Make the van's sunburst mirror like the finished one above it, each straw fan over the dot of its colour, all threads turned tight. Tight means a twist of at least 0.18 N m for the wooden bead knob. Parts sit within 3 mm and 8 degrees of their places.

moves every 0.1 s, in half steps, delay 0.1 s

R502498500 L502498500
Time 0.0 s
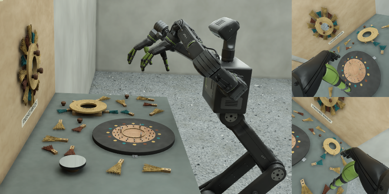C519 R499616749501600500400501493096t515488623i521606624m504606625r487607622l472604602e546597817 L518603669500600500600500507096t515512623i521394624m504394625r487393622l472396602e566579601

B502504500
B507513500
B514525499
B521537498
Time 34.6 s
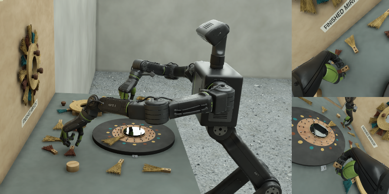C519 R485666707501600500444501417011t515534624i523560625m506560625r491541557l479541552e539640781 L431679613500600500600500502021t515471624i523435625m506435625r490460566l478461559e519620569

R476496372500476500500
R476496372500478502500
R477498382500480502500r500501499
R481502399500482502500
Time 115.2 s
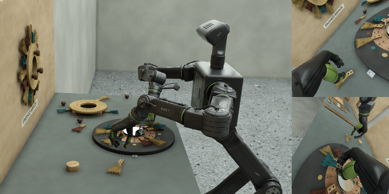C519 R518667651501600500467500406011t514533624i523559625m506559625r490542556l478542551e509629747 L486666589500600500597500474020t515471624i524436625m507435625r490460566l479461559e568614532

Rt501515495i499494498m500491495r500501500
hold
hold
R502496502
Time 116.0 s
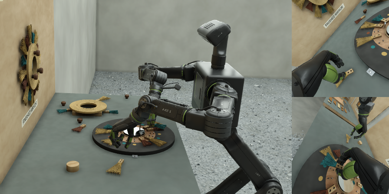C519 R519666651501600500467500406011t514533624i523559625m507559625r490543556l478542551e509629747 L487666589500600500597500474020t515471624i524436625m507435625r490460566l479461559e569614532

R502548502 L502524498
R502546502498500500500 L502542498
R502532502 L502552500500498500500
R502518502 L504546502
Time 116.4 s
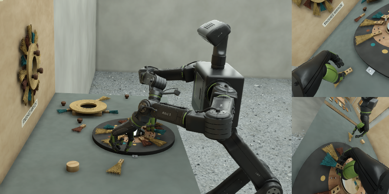C519 R519675650501600500468500405011t514533624i523559625m507559625r490543556l478542551e510635748 L487674588500600501597500475020t515471624i524436625m507435625r490460566l479461559e568616532

R500508502 L504530502
L502516502
L502506502
L502500502
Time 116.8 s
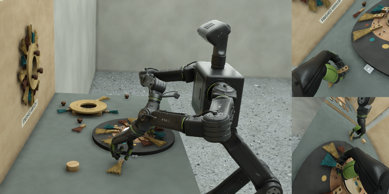C519 R519677650501600500468500405011t514533624i523559625m507559625r490543556l478542551e511636748 L487679588500600501597500475020t515471624i524436625m507435625r490460566l479461559e568617532

hold
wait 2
R504500501 L498500502500502500500
R504500501502498502500 L496504503
R504500501 L496506503498502502500
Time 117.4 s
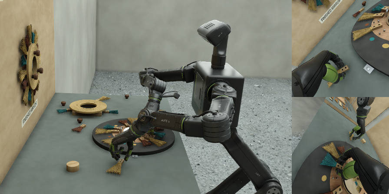C519 R519677650501600500468500405011t514533624i523559625m507559625r490543556l478542551e511636748 L486680588500600501597500474020t515471624i524436625m507435625r490460566l479461559e567617532

R502500502 L500508502
R502502502 L502510502500500500500
R502504502 L502508502
R502508502 L502508502
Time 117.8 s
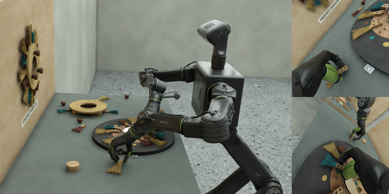C519 R519677650500600501468501405011t514533624i523559625m507559625r490543556l478542551e511636748 L486682589500600500597500474020t515471624i524436625m507435625r490460566l479461559e566618533

R502510502 L502506502
R502508502
R502506502
hold
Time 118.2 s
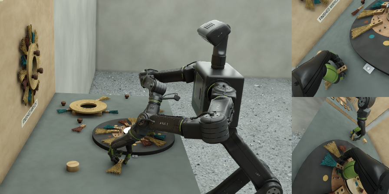C519 R519679650500600500468500405011t514533624i523559625m507559624r490543556l478542551e511638748 L486684589500600500597500474020t515471624i524436625m507435625r490460566l479461559e566618533

hold
Rt501515495m499492497 Lt500499500m500502500
Rt501507498i500497499m499496499 Lt500495500i500503501m500506500
Rt500499500i500501500m500501500
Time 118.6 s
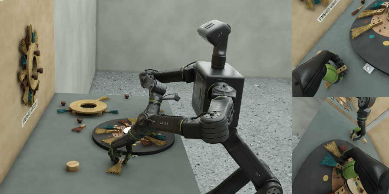C519 R519680650500600500469500405011t514533624i523559625m507558624r490543556l478542551e511638748 L486683589500600500597500474019t515470624i524436625m507436626r490460566l479461559e566618533

Rt500498500i500503500m500503500 Lt500495500i500504500m500506500
Rt500498500 Lt500499499m500502499
Lt501492498i499504499m499504498r500500499l500500499
Lt502485495i499506498m499506497r500500497l500500498
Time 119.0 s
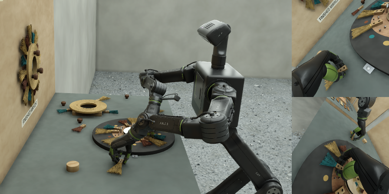C519 R519680650500600500469500405016t514530624i523562625m506559623r490543556l478542551e511638748 L486683589500600500597500474014t515468625i524439626m507440626r490460566l479461559e566618533

Rm500503501 Lt502481494i499508497m499508496l501500497
Rm501504501 Lt502483494r500500497
R502492502 L502490502i499509497m500509496r500500497l501499497
R502478502m501505502 L502476502t501483494
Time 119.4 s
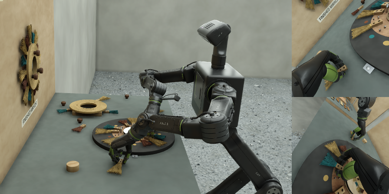C519 R519680650500600500469500405016t514530624i523562625m507560623r490543556l478542551e511637748 L486683589500600500597500474011t515466624i524440625m506440625r490460562l479461556e566618533

R501456508500498500500 L503454508r500500497l500500498
R504434519500492500500i500501500m499501500r500500503l500499501 L506432519500496500500r500500497l500500498
R503438541500482500500m499500500r500497506l501498505 L511426540500492500500
R502460565500472500500i500502500m499500500r500498504l500498504 L518436563500488500500e466476512
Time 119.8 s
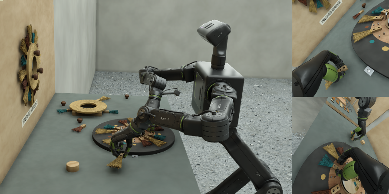C519 R519669653500600500473500404018t514530624i523563625m507564625r490543557l478541551e511630752 L487673591500600501597501476011t515466624i524440625m507440625r491460559l479461553e566616533

R501480589500462500500t501499500r500498506l501499506 L523458588498484500500t502483494r500499498l500499498e441474521
R501492607500452500500m500501500r500499505 L527480604498480500500
R500498615500448498500l501500504 L530496613500478500500
R499498617500446498500l500500502 L530496615502476500500r499499499l500499499
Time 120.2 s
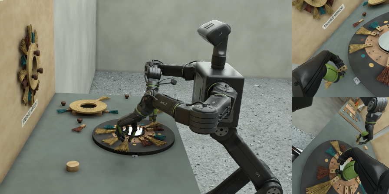C519 R519666676500600500507500400020t515529624i523564625m506564625r490540565l479539558e525627773 L493666613500600500600500490011t515466624i524440625m507440625r491459557l479460551e549612540

R501500617500444500500 L527498604500478500500
R501500617500444500500l500500501 L525498590500482500500e405488583
R501500617500446498500 L520514567500488498500r500498499l500499500
R502500615502446498500 L513538542500492498500
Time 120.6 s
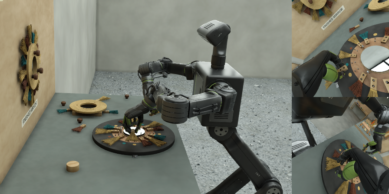C519 R519666698500600499541499409021t515529624i523564625m506565625r490540566l479539559e540626785 L498666631500600500600500503011t515466624i524440625m507440625r490459556l478459551e529610557

R502500615502446500500 L508548519
R502500615502444500500e538488521 L503538504502498500500
R503510605504448499500e528488516 L502522498
R501524591504456499500 L502510498
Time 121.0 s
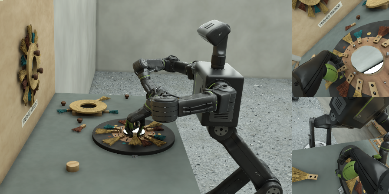C519 R520666722500600498573499432021t515529624i523564625m506565625r490540566l479539560e549623790 L499675636500600500600500506011t515466624i524440625m507440625r490457556l478458551e526616560

R499542568504468499500 L502504498
R500556544504480499500
R501554522502488500500
R501540506
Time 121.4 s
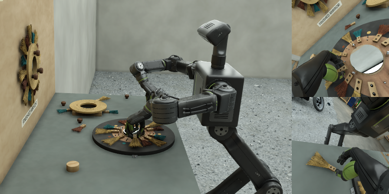C519 R520676735501600499586499449021t515529624i523564625m506565625r490540566l479539560e552625791 L499676636500600500600500506011t515466624i524440625m507440625r490457556l478458551e526616560

R502522498
R502510498
hold
hold
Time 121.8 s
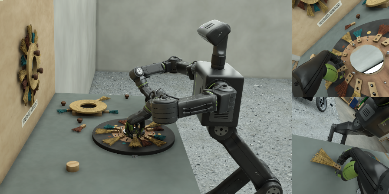C519 R520680736501600500586499450021t515529624i523564625m506565625r490540566l479539560e552626791 L499676636500600500600500506011t515466624i524440625m507440625r490457556l478458551e526616560

hold
hold
R502498496
R503498494 L501500496
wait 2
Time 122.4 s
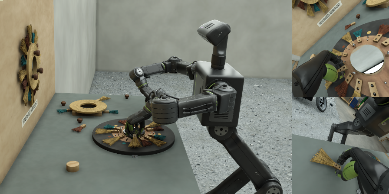C519 R520680735501600500586499450021t515529624i523564625m506565625r490540566l479539560e552626791 L498676635500600500600500506011t515466624i524440625m507440625r490457556l478458551e526616560

hold
R504498497
R508500497502500500500 L502500498500502502500
R508504497
R504508497 L502502498
R502510498
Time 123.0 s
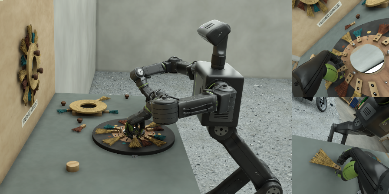C519 R521681735501600500586500450021t515529624i523564625m506565625r490540566l479539560e552626791 L499676635500600500600500505011t515466624i524440625m507440625r490457556l478458551e526617559

R502510498 L500504498
R502510498 L502508498
R502506498 L502510498
R502502498 L502508498
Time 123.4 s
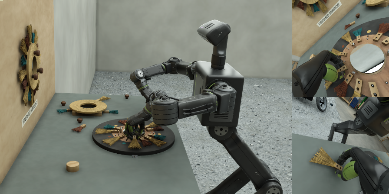C519 R521684735501600500586500450021t515529624i523564625m506565625r490540566l479539560e552627791 L498678635500600500600500505011t515466624i524440625m507440625r490457556l478458551e526618560

L502506498
hold
hold
hold
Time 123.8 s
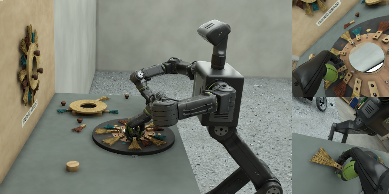C519 R521684735501600500586500450021t515529624i523564625m506565625r490540566l479539560e552627791 L498679635500600500600500505011t515466624i524440625m507440625r490457556l478458551e526618560

Rt500504500i500497500m500496500 Lt502490497i499504499m499505498
Lt500499500i500501500m500501500
Rm500496500 Lt500502500i500498500m500498500
Rt500503500i500497500m500495500 Lt500504500i500496500m500496500
Rt500499500m500500501
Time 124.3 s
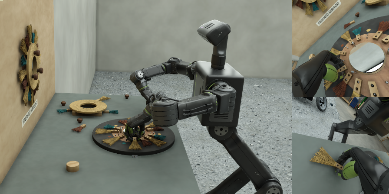C519 R521684735501600500586500450015t515532624i523562625m506561625r490540566l479539560e552627791 L498679635500600500600500505015t515468624i524439625m507439626r490457556l478458551e526618560

Ri500497501m500501500 Lt500502500i500498500m500498500
Rt500503499i500501500m500498499 Lm500498500r500502504l501502503
Rt501511497i500498499m500494498r500501498l500500498 Lm500499500l500501503
Rt501517495i499495498m499491497r500500497 Lr500502507l500501504
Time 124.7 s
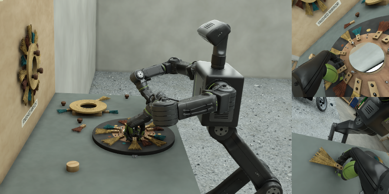C519 R521684735501600500586500450014t515531624i523561625m507560625r490540566l479539560e552627791 L499679635500600500600500505020t515471624i524436625m507436625r490458557l478459552e526618560

Rt501517495i499493498l501500497 Ll500501502
R502492498i499492497m499491496r500500497 L502492498l501503504
R502478498r500500497l501501498 L502480498i499499500r500500502l501502503
R501460494500502500500l501500498 L498460502r500500502l501501503
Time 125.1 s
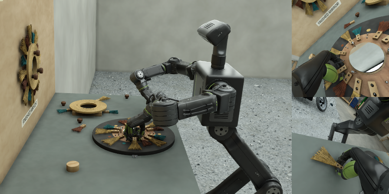C519 R521683735501600500586500450011t516534624i524560625m506560625r490540562l479539557e552627791 L499678635500600500600500505020t515471624i524436625m507435625r490459563l479461556e526617559

R502438484500506500500r500500497l500500498 L487438506500502500500r500500502e497456508
R503428464500514500500 L472436517498506500500r500500502
R502434440500522500500r500501497l500500498 L450458530500512500500l500499501
R501450415500530500500 L428482543500516500500
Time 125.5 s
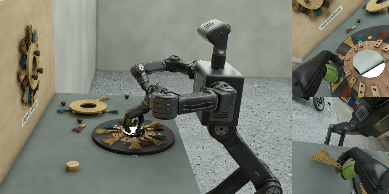C519 R521671730500600500582500443011t516534624i524560625m506559625r490540559l479540554e549624790 L494667638500600499600500502021t515471624i523435625m507435625r490460565l479462558e524610562

R501472393500538500500l500501498 L409494553500518500500
R503490381500544500500r499501498e449506471 L400498560500520500500
R501498377500546500500e444506465 L397498564502520502500e468502560
R503498377498546500500e441508458 L397498564502520502500e465502570
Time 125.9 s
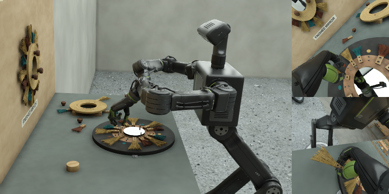C519 R520666707501600501563500422011t516534624i524560625m506559625r490541557l478541552e538626784 L474666650501600499599499488021t515471624i523435625m507435625r490460566l479461559e517611574

R504498375498546500500r500502499l500501499e438508450 L395496561502520502500e471508573
R502500375498546502500 L395498561502522502500e469512583
R502498375498546502500 L395500561500522502500
R503498383498544502500 L404504558500520502500
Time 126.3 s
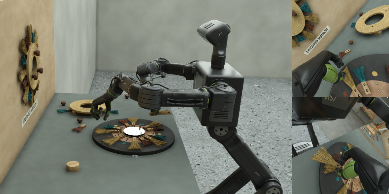C519 R520666681501600501534500406011t516534624i524560625m506559625r490543556l478542551e523627771 L451666664501600500596499473021t515471624i523435625m507435625r490460566l479461559e511612592

R503500400498538502500 L417516552502516502500
R502512422498528502500 L436530540502512502500
R501538448500520502500 L459548525500508502500
R502552470500512502500 L478554511500506502500
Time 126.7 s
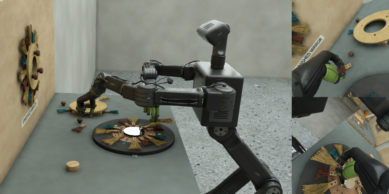C519 R520668661501600500510500400011t516534624i524560625m506559625r490543556l478542551e514629758 L435670675501600500593499462021t515471624i523435625m507435625r490459566l479461559e509619610

R502544488 L494544503
R502526496 L500526500
R502512498 L502512498
R502506498500500500500 L502504498
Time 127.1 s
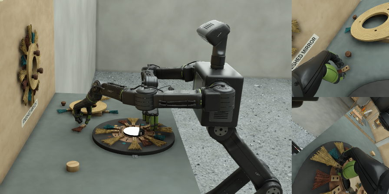C519 R520676659501600500506500400011t516534624i524560625m506559625r490543556l478542551e514633757 L433679676500600500592500460021t515471624i523435625m507435625r490459566l479461559e509623612

hold
hold
hold
R502498500 L502500498
R502500500 L500502500502500502500
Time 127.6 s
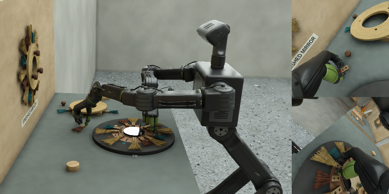C519 R520677659501600500506500400011t516534624i524560625m506559625r490543556l478542551e515633757 L432679676500600500592500460021t515471624i523435625m507435625r490459566l479461559e509624612

R502502500 L498504502
L500508500
L502510498
R502502498 L502508498
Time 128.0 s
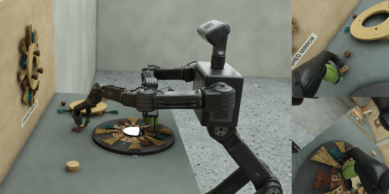C519 R520677659501600500506500400011t516534624i524560625m506559625r490543556l478542551e515633758 L432681677499600500592501460021t515471624i523435625m507435625r490459566l479461559e510625613

R502506498 L502508498
R502508498 L502508498
R500508498 L502506498
R500510498
